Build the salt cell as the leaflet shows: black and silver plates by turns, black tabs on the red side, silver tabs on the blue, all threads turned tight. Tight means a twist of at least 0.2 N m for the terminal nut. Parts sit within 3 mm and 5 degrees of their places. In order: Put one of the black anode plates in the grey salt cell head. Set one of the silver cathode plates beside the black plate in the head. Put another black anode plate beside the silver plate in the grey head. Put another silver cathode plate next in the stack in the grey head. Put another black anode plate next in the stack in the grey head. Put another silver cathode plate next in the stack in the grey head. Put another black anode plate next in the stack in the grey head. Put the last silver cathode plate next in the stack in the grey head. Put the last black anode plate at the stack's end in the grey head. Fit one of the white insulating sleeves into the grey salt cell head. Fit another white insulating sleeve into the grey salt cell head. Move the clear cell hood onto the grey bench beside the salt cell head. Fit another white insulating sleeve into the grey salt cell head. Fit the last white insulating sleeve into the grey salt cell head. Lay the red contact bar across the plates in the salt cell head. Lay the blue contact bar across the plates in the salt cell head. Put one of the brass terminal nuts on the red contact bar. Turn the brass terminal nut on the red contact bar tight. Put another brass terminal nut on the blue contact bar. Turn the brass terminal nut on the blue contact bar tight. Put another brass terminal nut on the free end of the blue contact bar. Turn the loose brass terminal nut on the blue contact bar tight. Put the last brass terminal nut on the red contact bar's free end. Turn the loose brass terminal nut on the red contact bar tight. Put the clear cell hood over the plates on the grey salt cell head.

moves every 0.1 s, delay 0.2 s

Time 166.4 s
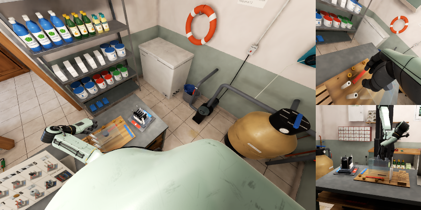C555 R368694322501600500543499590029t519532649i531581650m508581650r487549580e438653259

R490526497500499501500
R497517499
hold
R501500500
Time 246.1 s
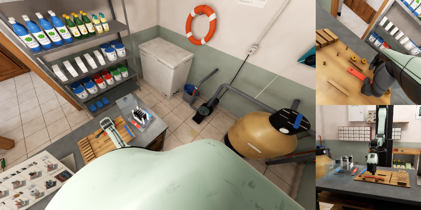C555 R386730339501600500430501571017t522531629i523582630m508552589r487548580e468665258

R500512500
R500510500
R500509500
R500505500
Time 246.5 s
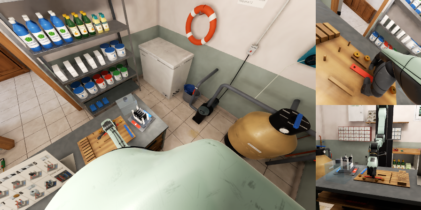C555 R386736339501600500430501571017t522531629i523582630m508552589r487548580e468665259

hold
hold
Rt500499500i500499500
Rt500502500i501495500
R500501500t500503500
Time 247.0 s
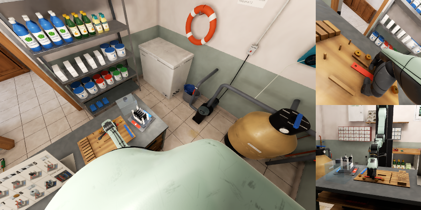C555 R386737339500600500430500571017t522531629i523581630m508552589r487548580e468665259

Rt500504500i501496501
Rt500504500i500496501
Ri500496501
Rt500503500i500495500
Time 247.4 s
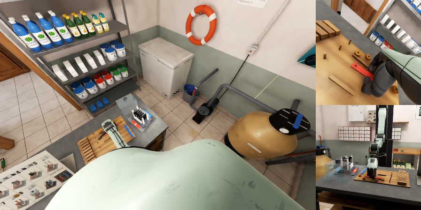C555 R386737339500600500430500571010t523535629i524576630m508552589r487548580e468665259

Rt500503500i501495500
Rt500498500i501495500
Rt500499500i500499500
Rt500503498i500498498m500500498r500500498
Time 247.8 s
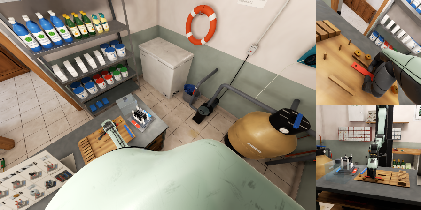C555 R386737339500600500430500571006t523537629i524571631m508552589r487548580e468665259

Rm500500496r500500497
Rt500505498i500497499r500500496
Rm500500496r500500497
Rt500503499m500500497r500501497
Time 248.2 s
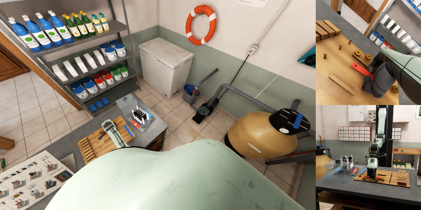C555 R386738339500600500430500571006t523537628i524571630m508553587r487548577e468665259

Rt500504499m500500497
Ri501495498m500500497r500501497
R500499500t500505498m500500497r500501497
R500493500
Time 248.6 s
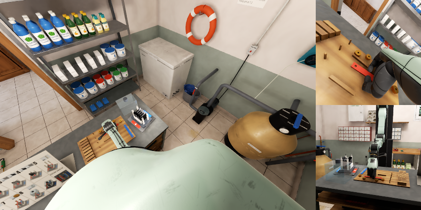C555 R386737339500600500430500571006t522537629i524571630m508553583r487549574e468665259

R500485500t501507497i501493497m500501497r500501498
R500482501500503500500
R501482501500506500500t501508497i501492497m500501497r500501498
R504480501500509500500
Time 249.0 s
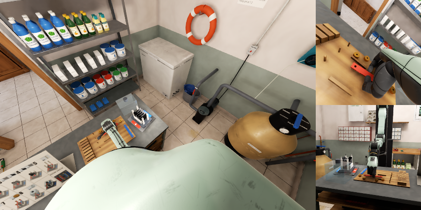C555 R386733339500600500431500572006t522537629i524571631m508553579r487550571e468665258

R507478503500512500500m500500498r500501498
R514479505500514500500
R521480508500516500500
R526482510500517500500
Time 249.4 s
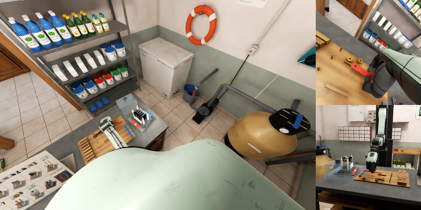C555 R390723341500600500445500584006t522537629i524570631m508554577r487552568e470666256

R528485511500517499500
R529487511500517499500
R529486512500518499500
R529486512500518499500
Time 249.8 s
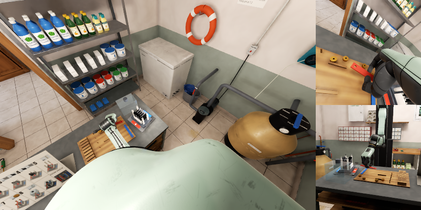C555 R402716345499600500469500595006t522537629i524570631m508554576r487552568e473667254

R530487512499517499500
R530487511499517499500
R530486511500518499500
R529487512500518499500
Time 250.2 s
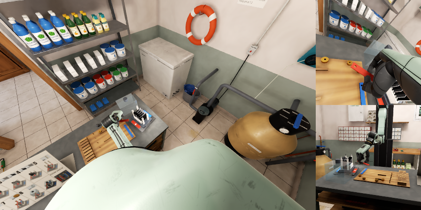C555 R415710350499600499496500600006t522537629i524570631m508554576r487552568e474667254

R529487512500518499500
R530486512500518499500
R529486512500517499500
R529486512500517499500
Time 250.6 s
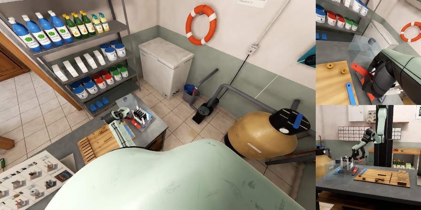C555 R428704355499600500523500597006t522537629i524570631m508554576r487552568e474666257

R530487511500518499500
R530486512500518499500
R529487512500517499500
R526492510499515499500
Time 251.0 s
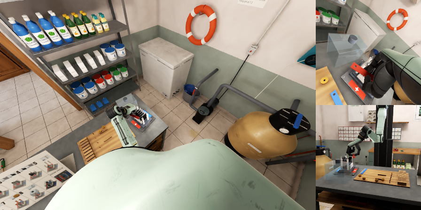C555 R442698360499600500549500587006t522537629i524570631m508554576r487552568e474665261

R522496509499512499500
R512499505500507499500
hold
hold
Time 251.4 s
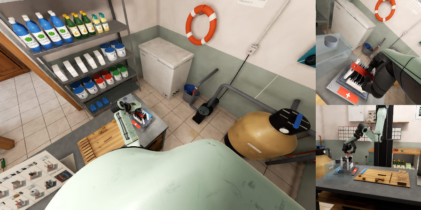C555 R450696364500600500563501578006t522537629i524570631m508554576r487552568e473664265

hold
R498504500496501495500
R497507500493503492500
R498506501495502494500
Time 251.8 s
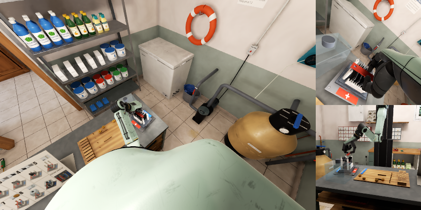C555 R451696364501600499564500577006t522537629i524570631m508554576r487552568e473664266

R499504502
R501503501
R502502500
R502502500
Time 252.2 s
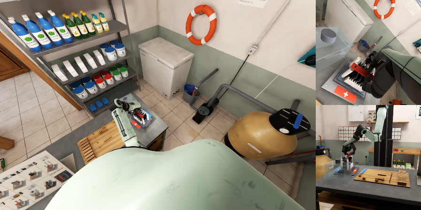C555 R450699364508599493566500575006t522537629i524570631m508554576r487552568e470662269

R501503501
R499504500
R499503499
hold
